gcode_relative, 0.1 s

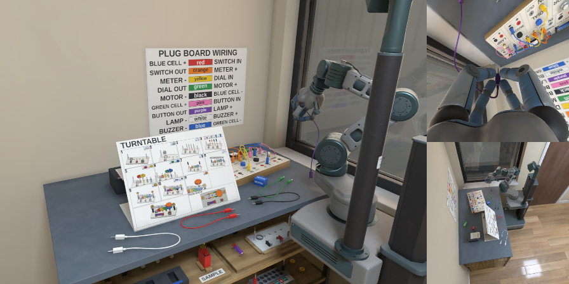R 452 -124 288, 59 -14 -80, 79 29 53, 16, tips 0 -18 158, 18 0 158, 0 17 157, -18 0 157. Base. Camera -468 866 610, 81 -49 -33, -51 -86 2

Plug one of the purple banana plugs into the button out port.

G91 G1 X15.8 Y-3.1 Z-13.4 A-0.7 B1.4 C2.3 S1.4
